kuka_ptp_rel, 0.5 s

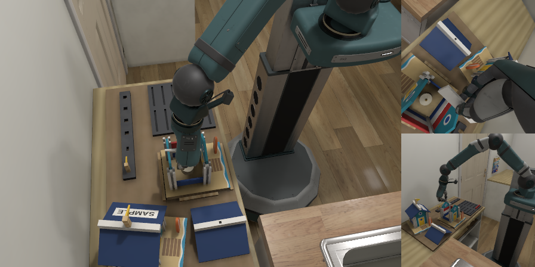R joints 60 42 87 40 -56, 330 -505 1091, -51 -11 -85, 85 -15 -50, 3, tips 15 38 125, 21 55 126, 4 56 125. Torso joints 807. Base. Camera 716 -543 1741, -54 11 -83, 19 98 1

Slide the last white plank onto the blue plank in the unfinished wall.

PTP_REL {A1 -2.37, A2 6.19, A3 -1.25, A4 -2.75, A5 -4.21}
GRIP(0.3)
